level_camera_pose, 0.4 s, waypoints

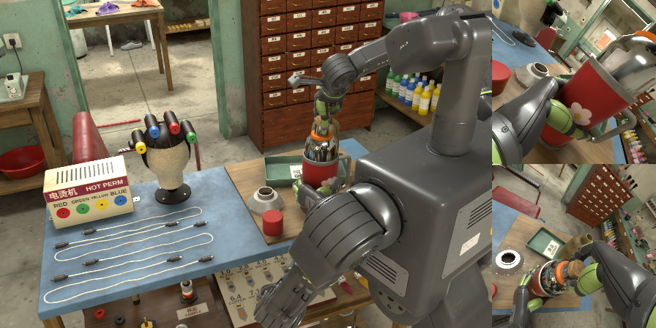R 182 573 1105, 0 100 -1, 0 1 100, 32, tips 15 22 124, 24 70 126, 7 69 125, -10 42 56, -22 42 51. L 180 761 1102, 43 21 88, 90 1 -44, 96, tips 19 11 123, 23 -109 123, 5 -103 126, -12 -103 122, -28 -104 102. Base. Camera 859, -3 53 85, 100 5 0
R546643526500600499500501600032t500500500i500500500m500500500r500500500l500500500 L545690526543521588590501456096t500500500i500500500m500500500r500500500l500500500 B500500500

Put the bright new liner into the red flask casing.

R546654526500600499500501600018t501517496i499491498m500493498l501500500 L545691526543521588590500456087t501450501i498531506m499518499r501508501
